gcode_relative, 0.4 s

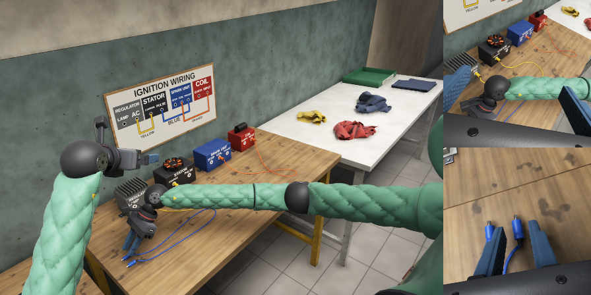R 869 329 34, -6 68 -73, 100 10 0, 29. L 758 269 436, 60 -66 -46, -75 -66 -3, 110. Camera 35 482 830, 72 -50 -47, -59 -80 -6

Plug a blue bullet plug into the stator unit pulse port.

T1 G91 G1 X0.7 Y2.4 Z-13.3
T2 G91 G1 X0.1 Y-0.2 Z0.0
